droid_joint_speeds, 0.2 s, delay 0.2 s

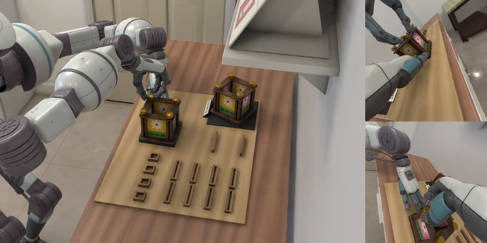R joints 141 11 -84 106 84 -63 41, 578 288 141, 0 3 -100, 49 87 2, 28, tips 21 34 153, 34 82 155, 9 82 154. L joints 16 71 35 129 92 -70 -25, 549 409 0, 18 4 -98, -63 77 -8, 36, tips 73 -128 92, 38 -178 119, 6 -190 125. Torso joints 282. Base. Camera 1351 -858 1114, -39 68 -62, 87 49 0

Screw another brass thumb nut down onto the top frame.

[0.00, 0.00, 0.00, 0.02, 0.00, 0.00, 0.01, 0.81, -0.001, 0.019, 0.000, 0.000, -0.021, -0.001, 0.000, -0.017, 0.000, 0.00, 0.00, 0.00, 0.00, 0.00, 0.00, 0.00, 0.82, 0.000, 0.000, 0.000, 0.000, 0.007, 0.007, -0.005, -0.001, 0.004, 0.000, 0.000, 0.000, 0.00]
